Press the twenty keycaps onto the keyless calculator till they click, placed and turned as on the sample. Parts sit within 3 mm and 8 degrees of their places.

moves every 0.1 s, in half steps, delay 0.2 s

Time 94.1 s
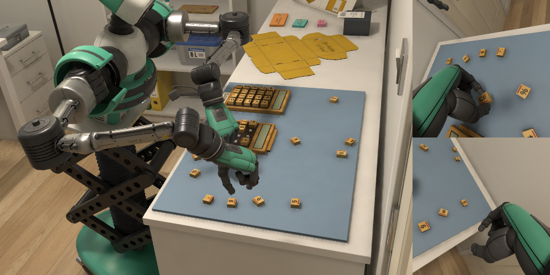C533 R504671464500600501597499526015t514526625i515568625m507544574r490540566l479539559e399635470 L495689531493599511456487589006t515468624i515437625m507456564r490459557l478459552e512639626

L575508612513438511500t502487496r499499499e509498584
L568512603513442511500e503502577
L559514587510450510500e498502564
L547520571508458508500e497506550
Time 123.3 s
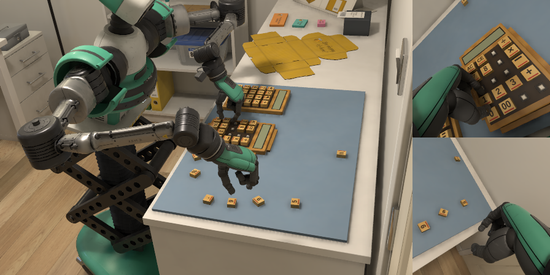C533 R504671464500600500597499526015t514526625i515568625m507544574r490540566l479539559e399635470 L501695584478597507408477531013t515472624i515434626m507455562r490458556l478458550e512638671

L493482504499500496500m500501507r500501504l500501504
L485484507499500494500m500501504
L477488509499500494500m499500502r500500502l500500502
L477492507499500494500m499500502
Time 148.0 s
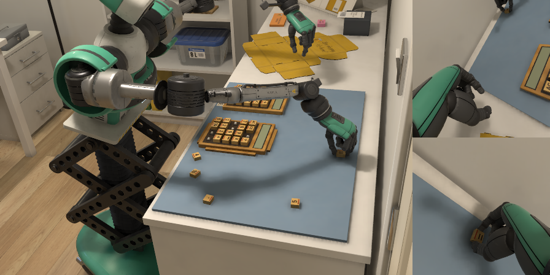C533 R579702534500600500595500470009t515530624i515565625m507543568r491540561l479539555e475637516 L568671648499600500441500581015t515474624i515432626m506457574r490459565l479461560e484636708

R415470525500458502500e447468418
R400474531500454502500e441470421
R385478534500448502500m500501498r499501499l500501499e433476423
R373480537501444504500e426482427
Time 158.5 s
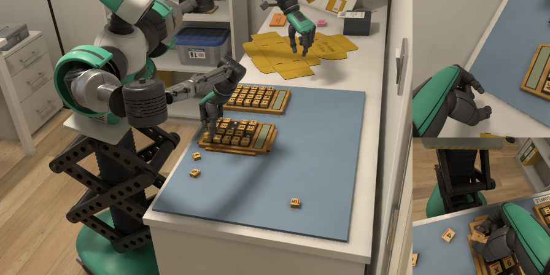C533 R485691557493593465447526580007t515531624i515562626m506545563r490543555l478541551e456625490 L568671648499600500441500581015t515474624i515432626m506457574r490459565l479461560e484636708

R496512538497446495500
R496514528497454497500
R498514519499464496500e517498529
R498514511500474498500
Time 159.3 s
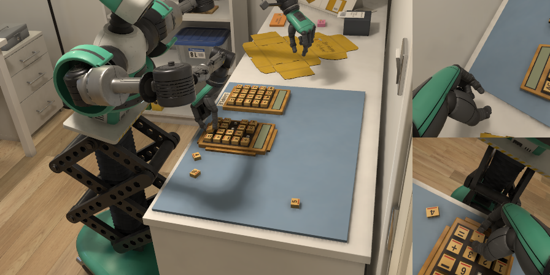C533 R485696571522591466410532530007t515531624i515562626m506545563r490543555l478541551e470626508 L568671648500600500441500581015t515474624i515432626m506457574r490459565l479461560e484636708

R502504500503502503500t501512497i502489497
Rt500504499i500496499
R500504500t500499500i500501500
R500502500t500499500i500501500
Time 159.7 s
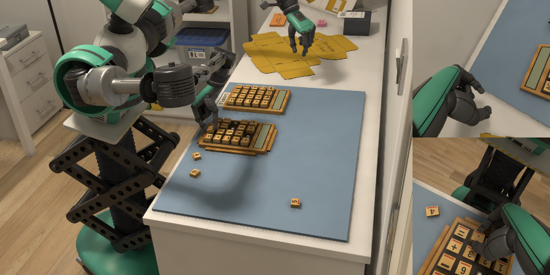C533 R486697571521592467410531531007t515531624i515562626m506545563r490543555l478541551e470626508 L568671648500600500441500581015t515474624i515432626m506457574r490459565l479461560e484636708

Rt500498500i500501500
Rt500498500i500502500
Rt500495500i500505499m500500502r500499501l500499501
R502494498502500502500t500494500r500499502l501498503
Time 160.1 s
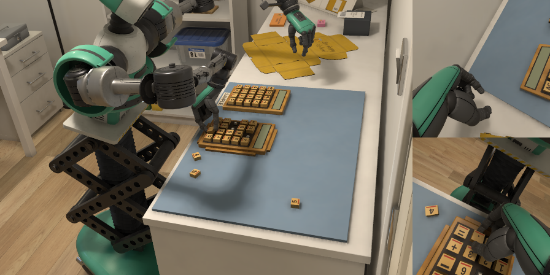C533 R486697571520592467410531531010t515529625i515564626m506545563r490543555l478541551e470627508 L568671648500600500441500581015t515474624i515432626m506457574r490459565l479461560e484636708

R503488495507498503500t500495500i500503500m500499507r500498506l501498505
R505482495513496503500t500499500m500500506r500499504
R506480492519496504500t500501500i500499500r500498506
R516482488526496504500t500502500m500501503r500499505l500500502
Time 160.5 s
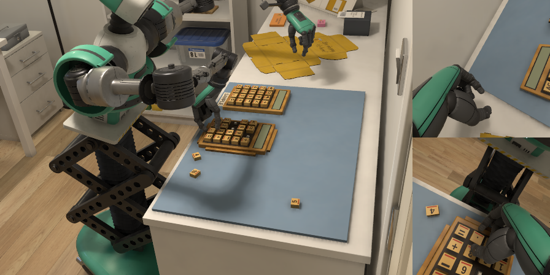C533 R486696571519593469410529531017t515524624i515569625m506544566r490542558l479540553e469627507 L568671648500600500441500581015t515474624i515432626m506457574r490459565l479461560e484636708

R524488486528494504500m500500502
R524496486523494503500m500500502l500500502
R516502490517496502500m500500502r500500501
R509506496511498502500l500500502
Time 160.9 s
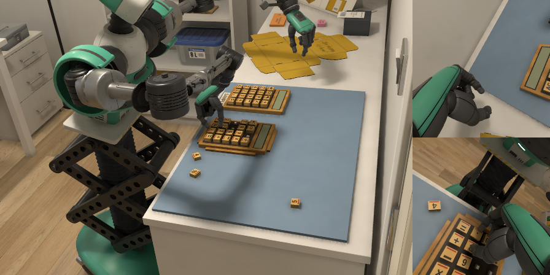C533 R489693569518597486408521532016t515525624i515568625m506545571r490540565l479539557e465630500 L568671648500600500441500581015t515474624i515432626m506457574r490459565l479461560e484636708

R502510500
R500514500m500499501e503500503
R500518500
R500522500m500499501
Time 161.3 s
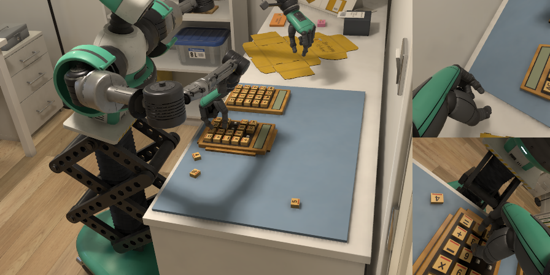C533 R491694568516599495407517532015t515526624i515568625m506544573r490540566l478539559e464633497 L568671648500600500441500581015t515474624i515432626m506457574r490459565l479461560e484636708

R502526500i499502501
R505526497
R507522496i499506502
R509508496i499508503
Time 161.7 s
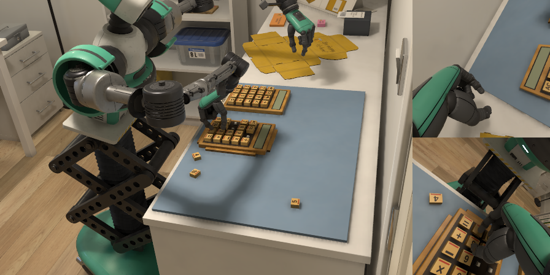C533 R490695569516599495407516532012t515526624i516563624m507543574r490540566l478539559e464633498 L568671648500600500441500581015t515474624i515432626m506457574r490459565l479461560e484636708

R507492496i499509503
R503478497i499509503
R496472501i499507501
R494478501i500499499
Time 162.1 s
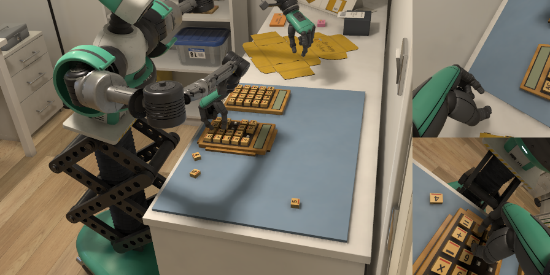C533 R491695568515599495407516532014t515526624i515567626m507543574r490540566l478539559e464633498 L568671648499600500441500581015t515474624i515432626m506457574r490459565l479461560e484636708

R496490501i500496499
hold
hold
R494482483500504502500t500499500e487486487
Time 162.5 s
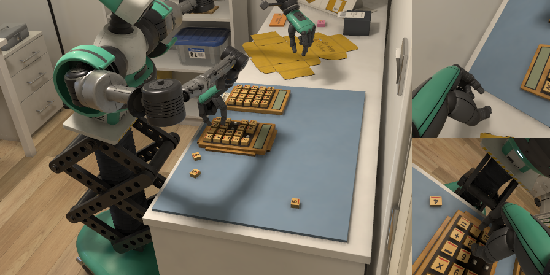C533 R491691569516599495407517532016t515526624i515570626m507543574r490540566l478539559e464631497 L568671648500600500441500581015t515474624i515432626m506457574r490459565l479461560e484636708

R485464460501510504500e468482466
R473464426502516508500e441490439
R461478400505520511500e420502426
R455494381505524511500e398510419
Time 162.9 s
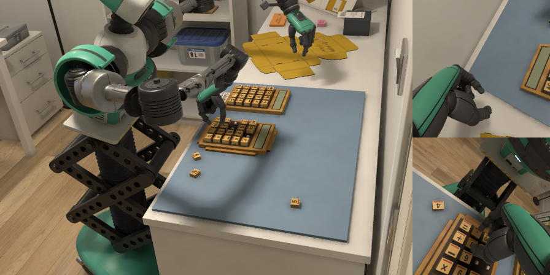C533 R490687565515599495408516535016t515525624i515569626m507543574r490540566l478539559e460629494 L568671648500600500441500581015t515474624i515432626m506457574r490459565l479461560e484636708

R453506373505524511500e387518425
R454524379505524513500e390524441
R461540392505522511500e404524458
R472556420504518509500e431524475
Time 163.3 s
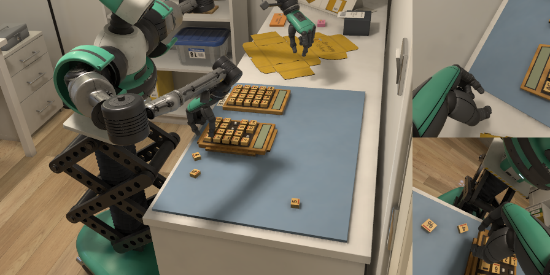C533 R481685542507600497414508550016t515525624i515569626m507543574r490540566l478539559e440631478 L568671648499600500441500581015t515474624i515432626m506457574r490459565l479461560e484636708

R481562451503512505500e462524488
R491540477
R496516493
R502500500498500500500
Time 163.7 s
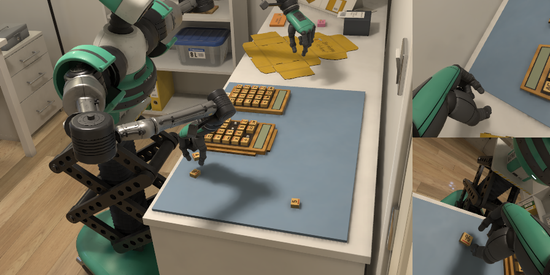C533 R474695525501600500421500561016t515525624i515569626m507543574r490540566l478539559e425636472 L568671648500600500441500581015t515474624i515432626m506457574r490459565l479461560e484636708

hold
hold
R498512500
R498524500
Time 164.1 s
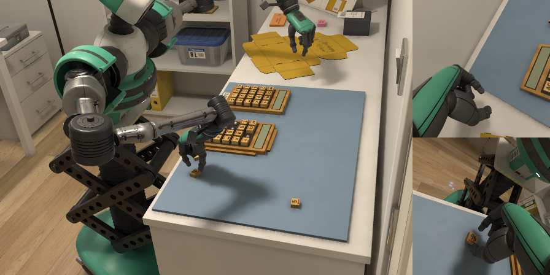C533 R474697524500600500421500561016t515525624i515569626m507543574r490540566l478539559e425636472 L568671648500600500441500581015t515474624i515432626m506457574r490459565l479461560e484636708

R498526500502502502500
R500520498t500503500i500495500
R500512498500500500500t500505500i500493500
R500504500t500505500i501493500
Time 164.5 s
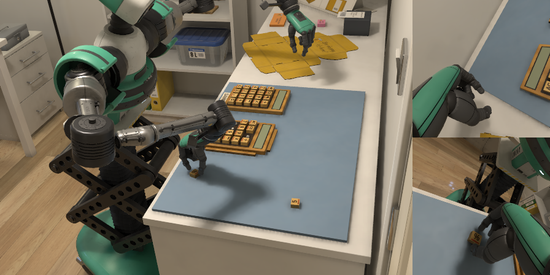C533 R473701524500600500421500562016t515525624i515569626m507543574r490540566l478539559e425638472 L568671648500600500441500581015t515474624i515432626m506457574r490459565l479461560e484636708

Rt500505500i501492500
Rt500500499i501496499
Rt500505498i501492497
Rt501512497i502488496m500500497r500500497l501500498
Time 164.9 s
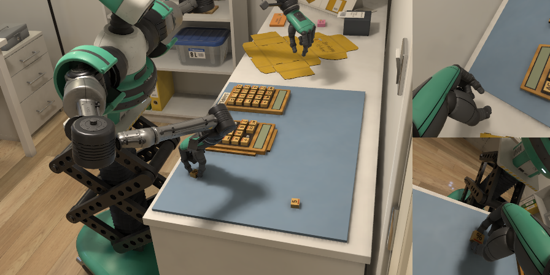C533 R473703524500600500421500562009t515529625i515562626m507543574r490540566l478539559e425638472 L568671648500600500441500581015t515474624i515432626m506457574r490459565l479461560e484636708

Rt502517495i502486495
Rt502516496m500500497l501501497
Ri502486495m500500497r500500497
R500498500500502500500m500500497l501500498
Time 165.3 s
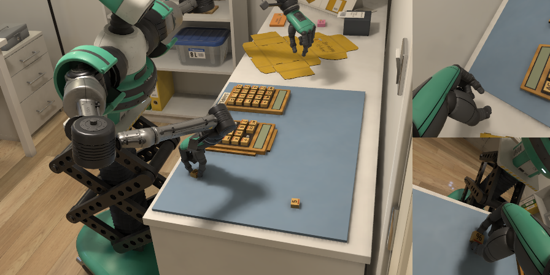C533 R473703524500600500421500562008t515529624i516560626m507543572r490540564l479539558e425638472 L568671648500600500441500581015t515474624i515432626m506457574r490459565l479461560e484636708

R503484503500514498500m500500497r500500497l500500498
R508470508497528497500
R516464515497542497500m500500497r500500497l500500498
R521468522495552497500
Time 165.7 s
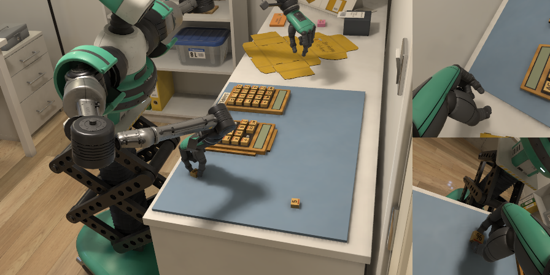C533 R474702524500600500424500565007t515529624i516560626m507544568r491540561l479540555e424638472 L568671648499600500441500581015t515474624i515432626m506457574r490459565l479461560e484636708

R529472528495562497500m500500497r500501498l500501498e485486497
R536474533493570495500
R541478538491580496500m500501498r499501499l500501498
R547482543491586498500
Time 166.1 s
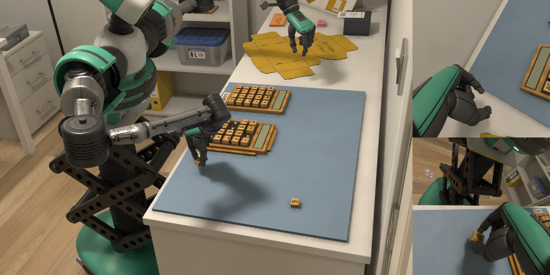C533 R478695528502600496452505587007t515529624i516560626m507544566r491540558l479540553e421636471 L568671648500600500441500581015t515474624i515432626m506457574r490459565l479461560e484636708

R552484548491592498500m500501498r499501499l500501499
R557488551490596500500e526472508
R559490550490598502500
R559494550491598504500r500501499
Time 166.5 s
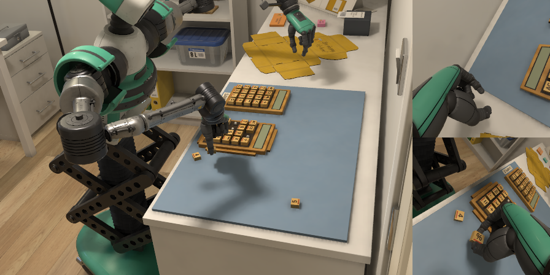C533 R488691536498599488511512599008t515529624i516560626m507545563r490541557l478541551e421634471 L568671648500600500441500581015t515474624i515432626m506457574r490459565l479461560e484636708

R557502551491596506500
R558502548491596506500e583464539
R555504545494592508500e585464549
R552506540495586507500e579474552
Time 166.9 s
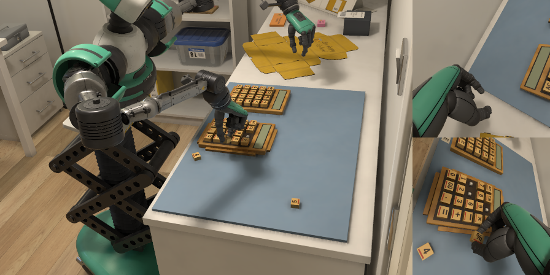C533 R499690547484598487571521568008t515529624i516560626m507545562r490542556l478542551e433627475 L568671648500600500441500581015t515474624i515432626m506457574r490459565l479461560e484636708

R545508535497578507500e572482554
R538514530498572509500e563486551
R530514524499562506500
R525514519501552504500
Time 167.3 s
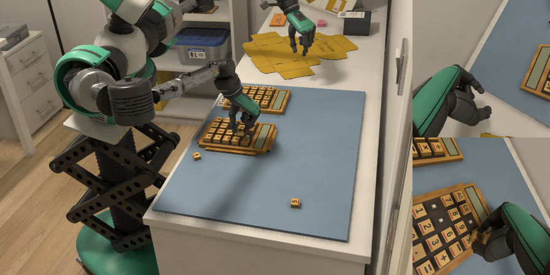C533 R510691555472596497595528513008t515529624i516560626m507545562r490542556l478542551e449621485 L568671648500600500441500580015t515474624i515432626m506457574r490459565l479461560e484636708

R515518511501540504500
R508516506501530504500
R503510503500518502500
hold
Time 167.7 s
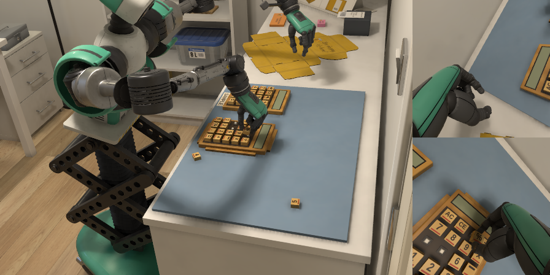C533 R515694560469595508592532476008t515529624i516560626m507545562r490542556l478542551e458621493 L568671648500600500441500581015t515474624i515432626m506457574r490459565l479461560e484636708

hold
hold
R500504500498500498500
R502508500498502498500t502512497i502490497
R502508500t500504499i500496499
